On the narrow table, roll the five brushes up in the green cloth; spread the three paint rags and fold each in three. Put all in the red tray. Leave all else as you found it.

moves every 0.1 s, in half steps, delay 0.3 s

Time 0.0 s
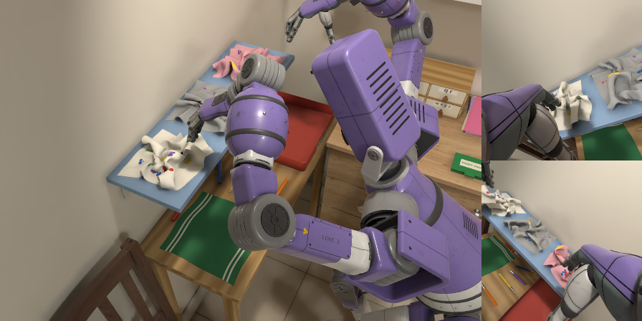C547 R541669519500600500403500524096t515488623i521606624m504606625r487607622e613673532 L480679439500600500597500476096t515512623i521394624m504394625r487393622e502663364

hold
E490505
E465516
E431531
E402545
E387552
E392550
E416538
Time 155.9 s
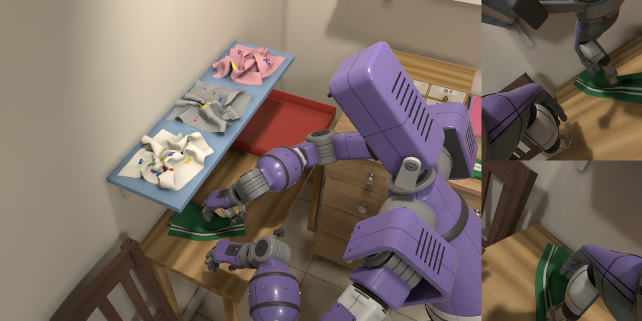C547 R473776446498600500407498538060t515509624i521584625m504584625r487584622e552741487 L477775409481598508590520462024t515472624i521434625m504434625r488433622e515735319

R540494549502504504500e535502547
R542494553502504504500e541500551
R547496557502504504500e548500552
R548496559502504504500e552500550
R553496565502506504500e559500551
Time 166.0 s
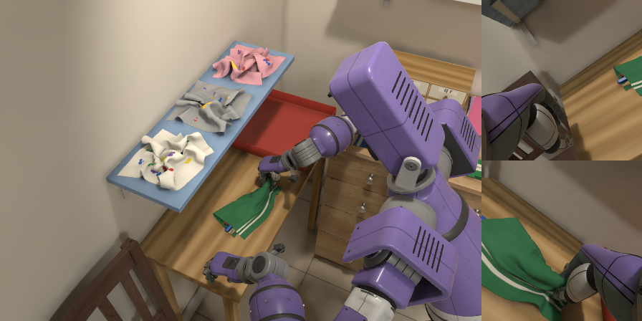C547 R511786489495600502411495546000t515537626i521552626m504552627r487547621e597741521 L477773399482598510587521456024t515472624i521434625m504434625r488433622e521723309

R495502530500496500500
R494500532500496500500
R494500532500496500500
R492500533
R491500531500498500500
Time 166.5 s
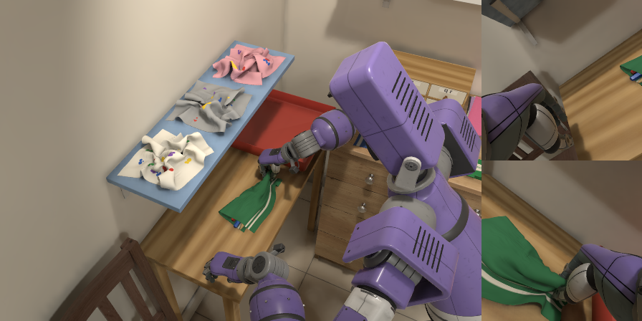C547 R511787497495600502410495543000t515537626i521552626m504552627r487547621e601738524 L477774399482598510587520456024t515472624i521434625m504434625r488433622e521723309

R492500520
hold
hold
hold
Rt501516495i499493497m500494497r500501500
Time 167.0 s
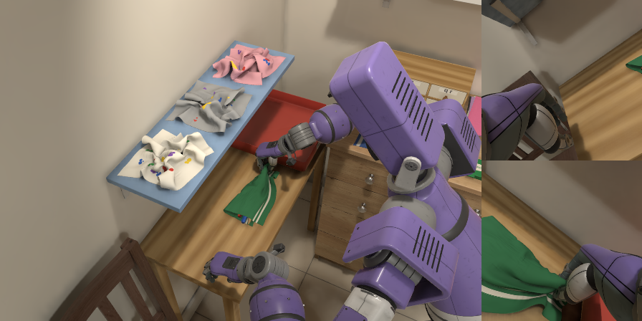C547 R509787505495600502409495541000t515537626i521552626m504552627r487547621e603736525 L477774399482598510587521456024t515472624i521434625m504434625r488433622e521723309

Rt500509497i499498499m500498498r500505500
R500500500500498500500t500502498i500503499m500503498r500509500
Rt500499499i500504500m501505499r500509500
Rt500499499i500504499m501504499
hold
Rt500497500i500503500m500503500r500503500
Rm500502500
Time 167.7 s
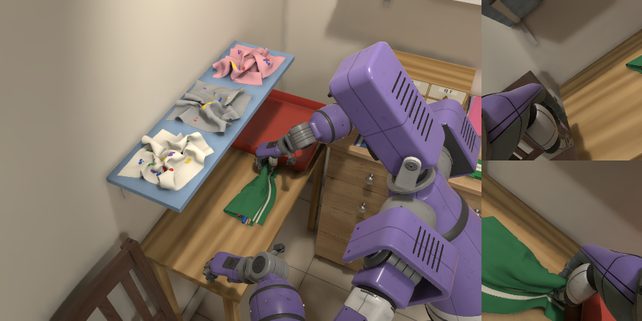C547 R509787505495600502409495541001t515538625i521554625m503554626r487554621e603736525 L477774399482598510587521456024t515472624i521434625m504434625r488433622e521723309

Rt500496500i500504500m500504500r500504500
Ri500503500
Rm500502500
hold
Rt500497500i500502500m500502500r500502500
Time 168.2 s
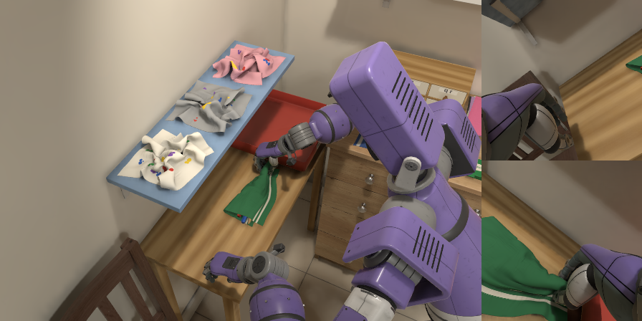C547 R509787505495600502409495541011t515534624i521559625m504560625r487560621e603736525 L477774399482598510587521456024t515472624i521434625m504434625r488433622e521723309

hold
Ri500502500
hold
R500498500t500498500i500503500m500503500r500503500
hold
Rm500502500
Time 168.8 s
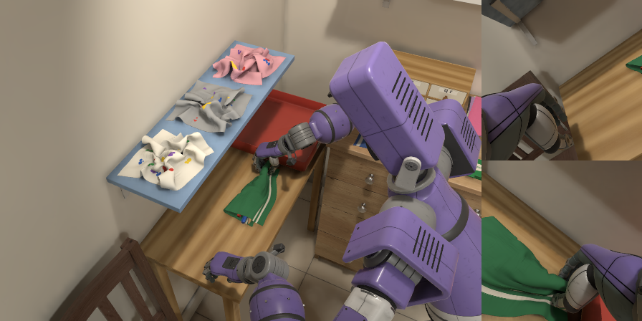C547 R509787505495600502409495541019t515530624i521563625m504564625r487564621e603736525 L477774399482598510587521456024t515472624i521434625m504434625r488433622e521723309

hold
Rt500497500i500502500m500502500r500502500
hold
Ri500502500
hold
R500494500
R500486500
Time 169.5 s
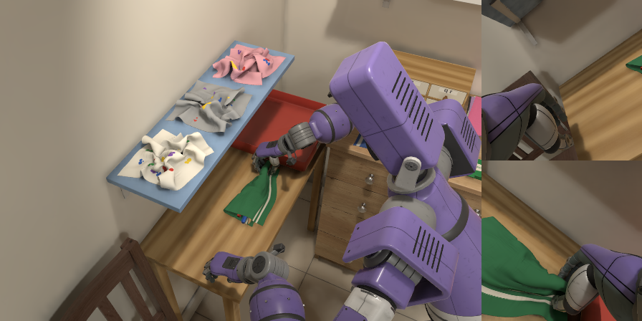C547 R509786505495600502409495541026t514526624i521567625m504568625r487568621e603736525 L477774399482598510587521456024t515472624i521434625m504434625r488433622e521723309

R500480500
R502476499
R508472498501500502500
R522468495504500507500e523480511
R537466493505500509500
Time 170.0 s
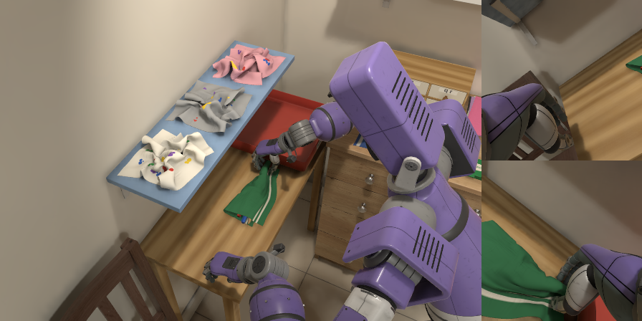C547 R509784505495600502409495541028t514526624i521568625m504568625r487568621e603735525 L477774399482598510587521456024t515472624i521434625m504434625r488433622e521723309

R546466490504500512500
R540476491
R518488495502500504500
hold
R500502500
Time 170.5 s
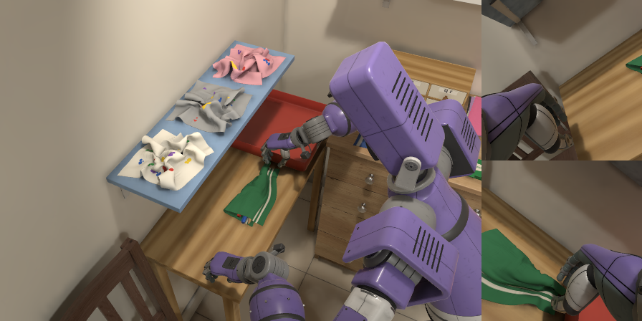C547 R517774503488599505409487540028t514526624i521568625m504568625r487568621e611730528 L477773399482598510587521456024t515472624i521434625m504434625r488433622e521723309

hold
R500502500499500498500 L512500523497504499500
R498502501498498496500 L530502563496508497500e469552549
R497504504498496496500t501500500i500499500 L541506591497510495500e457572575
R497506504498494496500 L545506598497512495500e457572589
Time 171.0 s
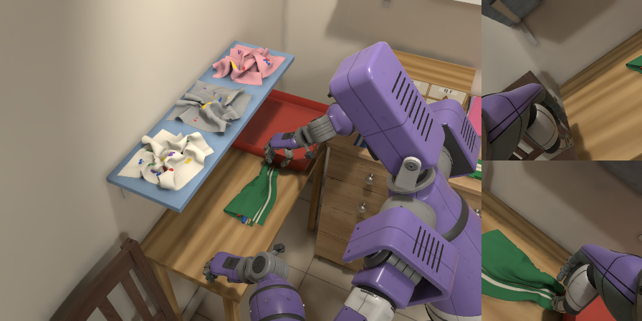C547 R519774503487599506410486540028t514526624i521568625m504568625r487568621e613729528 L477773400482598509587520456024t515472624i521434625m504434625r488433622e521723309

R499506503498494496500t501502500m500499500 L542506593496512496500e464562592
R498506501498494496500t500507499i500498499m500498499 L541506589496512496500
R499508503498494496500t500501500i500499500m500499500r500499500 L538508584496510493500
R498510501498494496500 L539508581496510493500
R496508502501496497500 L536508576497512495500
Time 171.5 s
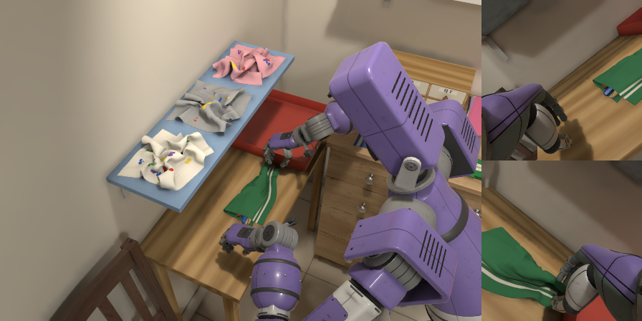C547 R518775503490599504407490537026t515527624i521567625m504568625r487568621e613729528 L488775424487599508583515446024t515472624i521434625m504434625r488433622e511740329

R498508501499496498500 L533508571497512495500e489516575
R498510501498494496500t500501500m500499500 L531510565497512495500e490510570
R499510503498494496500t500506499i500497499m500498499 L530510563497512495500e495510565
R496514502499496498500t500501500i500499500m500499500 L525516554497508495500
R496524502t500498500 L516522537499504498500
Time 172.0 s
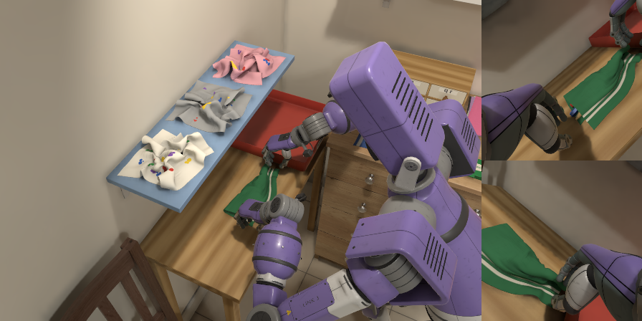C547 R518777504493600502405493532025t515527624i521567625m504567625r487567621e612729528 L499777445494600505577508437024t515472624i521434625m504434625r488433622e507750353

R498530501i500501501 L512528523
R498532501m500501500 L511532517
R498528501 L505528511
R498522501 L503522505
R500516500 L500516500
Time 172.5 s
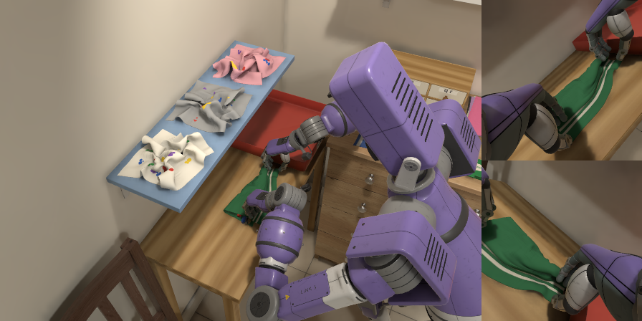C547 R517783504495600502405494530023t515528624i521566625m504566625r487567621e612730528 L504783456496600503574505433024t515472624i521434625m504434625r488433622e507753365

R500512500 L500512500
R500508500 L500510500
R500506500t500500501
hold
Lt501501500
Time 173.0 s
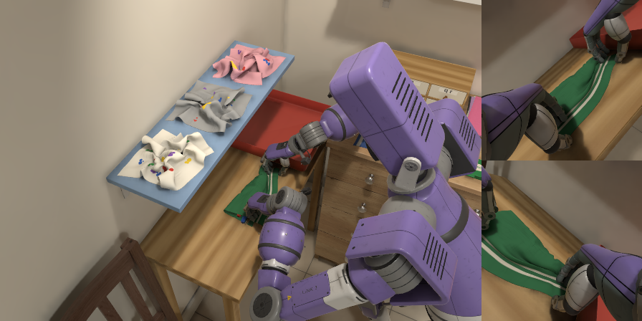C547 R517788504494600501405494530024t515527624i521566626m504567625r487567621e612733527 L505788457496600504574505433024t514473624i521434625m504434625r488433622e509756366

hold
Rt500502500i500498500r500495500 Lt501498500r500504500
R498508501t501508498i500495498m500498499r500493500 L496508502t501493499i500503499m500501500r500505500
R496508502t501512497i500493498m500496499 Lt502488497i500506498m500503499
R495506503t502517495i499492498m500495499 L495508503t502483496i499508498m500504499
R495504503t501510497i499495499m500497499 L495506503t501490497i499504499m500502499
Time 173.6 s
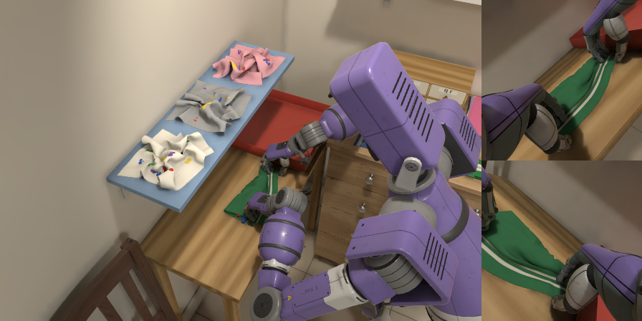C547 R517788504495600501405494530024t515528625i521566626m504567625r487567621e612733527 L505788457496600504574505433024t514472624i521434625m504434625r488434622e509756366

R495502503t501508498i500495499m500497500r500498500 L496502502t501493498i500504500m500502500r500501500
Rm500498500 L496502502t501496499i500503500m500502500r500502500
R496500502t500504499i500496499m500498500r500497500 L496502502t500496499
R496500502t500505499i500495499m500498500r500497500 L496502502t500496499i500503499m500502500r500502500
R496500502m500498500 L496502502t500495499i500504499r500502500
